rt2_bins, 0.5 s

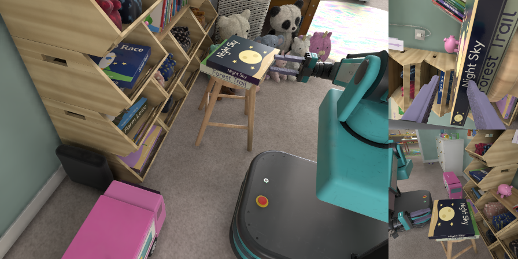R 310 -489 537, 98 19 0, 0 0 -100, 51. Camera 349 596 1157, 18 -66 -73, -94 -34 7

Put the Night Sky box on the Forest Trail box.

0 146 125 130 128 128 128 154
